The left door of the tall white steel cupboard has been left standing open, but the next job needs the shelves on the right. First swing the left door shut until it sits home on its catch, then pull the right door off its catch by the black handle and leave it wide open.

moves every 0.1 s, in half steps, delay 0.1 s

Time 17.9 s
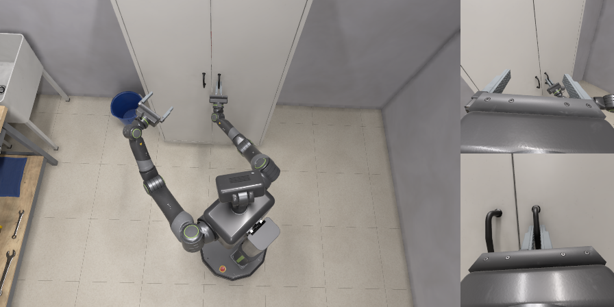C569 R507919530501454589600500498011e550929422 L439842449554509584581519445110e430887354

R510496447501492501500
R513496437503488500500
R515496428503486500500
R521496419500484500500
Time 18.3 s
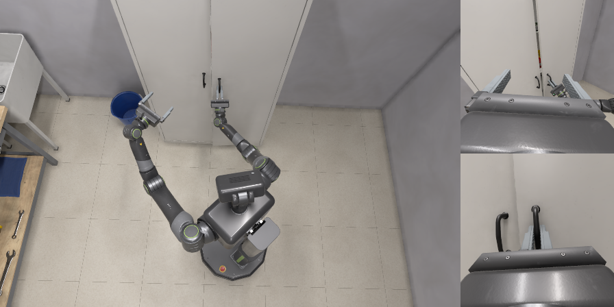C569 R508919520494454589600500506011e558937414 L439842449554509584581519445110e430887354

R529496410500482500500
R537496401501480501500
R543496397501478501500
R549496399501478501500
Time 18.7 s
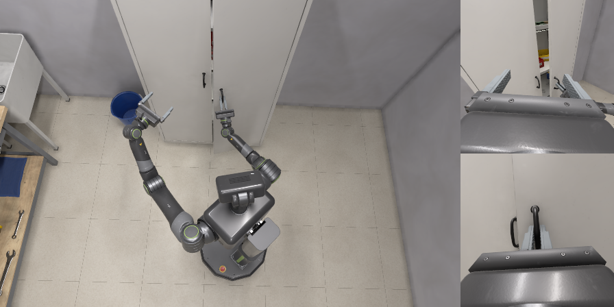C569 R513919501481454587598500521011e574945399 L439842449554509584581519445110e430887354

R555496405501478501500
R560496409500478500500
R565496411499478501500
R570496415500478503500 L503498497
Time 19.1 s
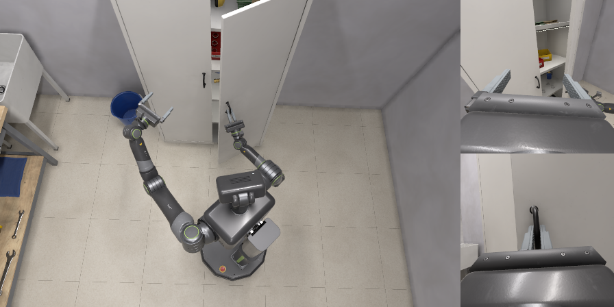C569 R524919480466454582592499539011e595946383 L439842449554509584581519445110e430887354

R576496420500478503500
R579496426499476501500
R584496430499476501500
R587496435499478501500
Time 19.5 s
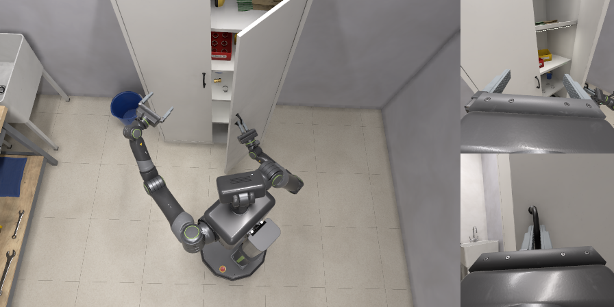C569 R540919462451454574583499555011e619936371 L439842449554509584581519445110e430887354

R590496441499478501500
R593496446499478501500
R596496452499478501500
R599496457499478501500
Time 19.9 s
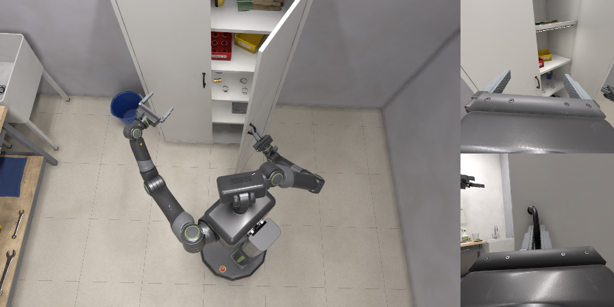C569 R559919449438454564572499569011e641915368 L439842449554509584581519445110e430887354

R601496464499476501500
R602496470499476501500
R603496477499478501500
R605496484499478501500
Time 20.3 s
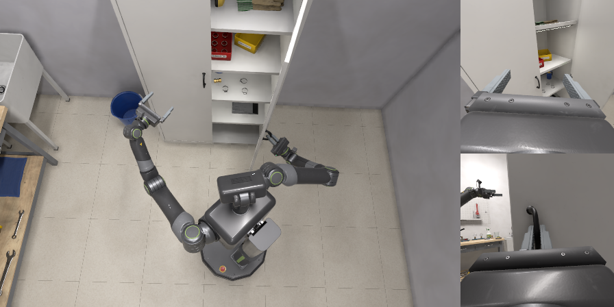C569 R581919442427453551558499582011e652893372 L439842449554509584581519445110e430887354

R601496488499480501500
R593496494499482501500
R579496498497482500500
R564496500497486500500
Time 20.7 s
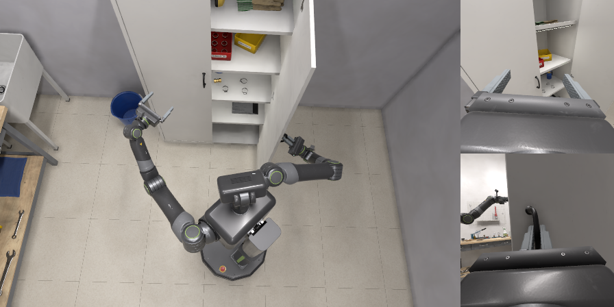C569 R603919440420453538543499590012e654885376 L439842449554509584581519445110e430887354

R545496500497492500500
R530496500499494501500
R518496497
hold
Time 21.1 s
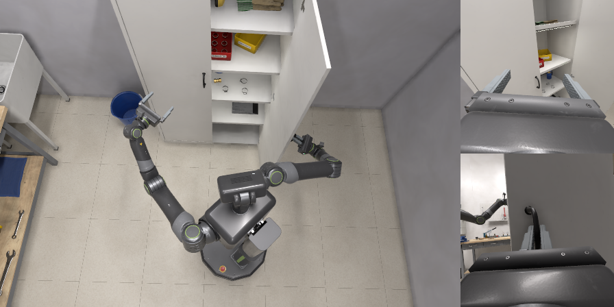C569 R614919441417453531535500594012e653886379 L439842449554509584581519445110e430887354

hold
hold
R498498496500500500500
hold
hold
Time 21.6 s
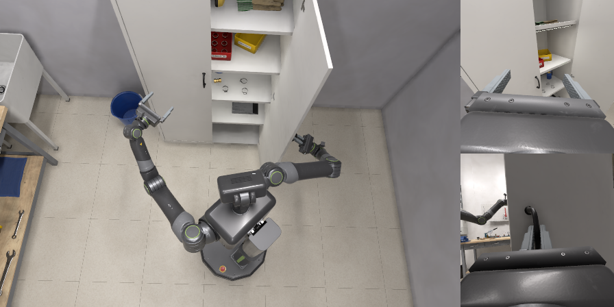C569 R615919441417453530535500594012e653887379 L439842449554509584581519445110e430887354

R501498496
R500498497
hold
hold
hold
R500498497500500500524
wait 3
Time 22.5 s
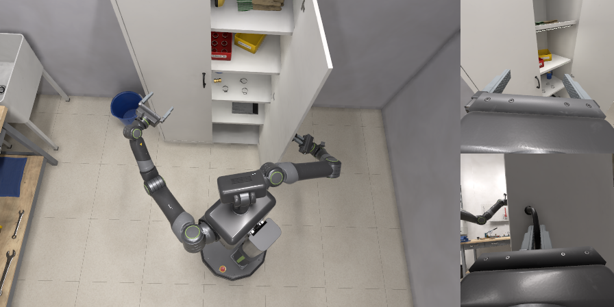C569 R615919441417453530535500594012e653887380 L439842449554509584581519445110e430887354

hold
hold
R502500494499500499500
R515508489497500492500
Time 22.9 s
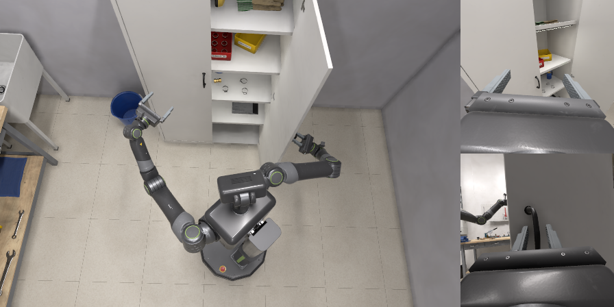C569 R615919441417453530535500594036e653887380 L439842449554509584581519445110e430887354

R533518484495502485500
R547526480492504482500
R554532478490506481500
R562534478488510481500
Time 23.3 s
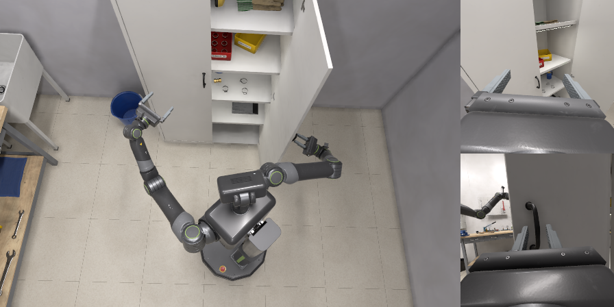C569 R621923438414463534536500593036e654886378 L439842449554509584581519445110e430887354

R568532480488516484500
R564528479489518488500
R554520481492516491500
R529508488
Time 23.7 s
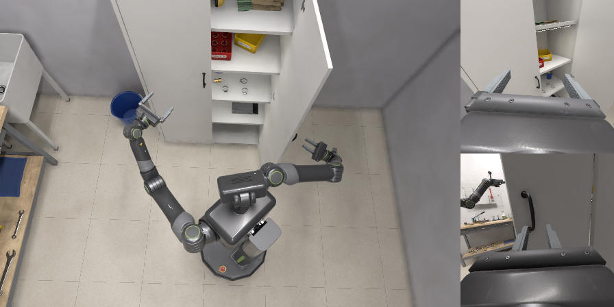C569 R635931434414477545546504589036e655887373 L439842449554509584581519445110e430887354

R508500494
R499498499
hold
hold
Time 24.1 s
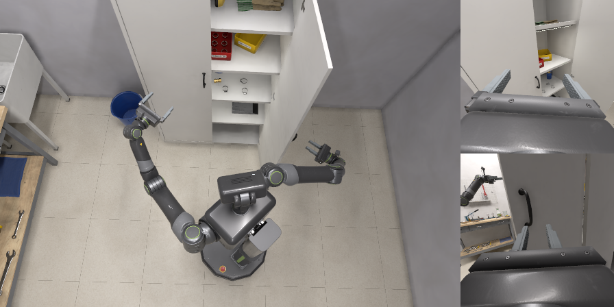C569 R639932433415480549549504587036e654887372 L439842449554509584581519445110e430887354

hold
hold
hold
hold
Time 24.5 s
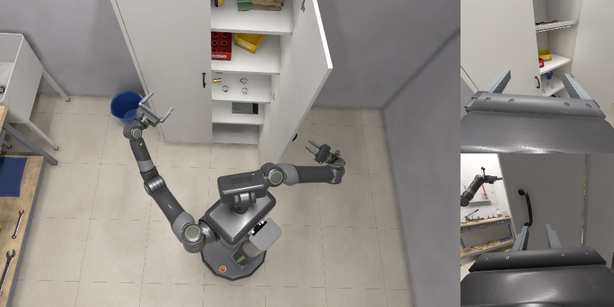C569 R639932433415479549549504587036e654887372 L439842449554509584581519445110e430887354

hold
hold
hold
hold
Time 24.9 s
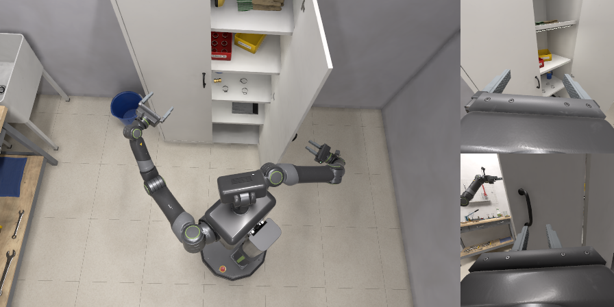C569 R639932433415479549549504587036e654887372 L439842449554509584581519445110e430887354

done
